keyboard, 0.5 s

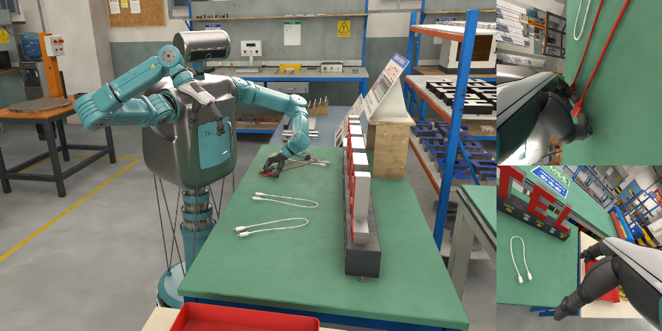R -135 304 1149, 0 100 0, 81 0 -59, 96, tips 15 -12 123, 21 106 124, 4 106 125. L 76 675 1662, -41 86 -31, 60 0 -80, 11, tips 17 -28 107, 18 -65 107, 6 -44 75. Base. Camera 675, -1 35 94, 100 3 0

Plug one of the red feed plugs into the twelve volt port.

L> f2 x7 thumb 1 -6 0 index 1 4 0
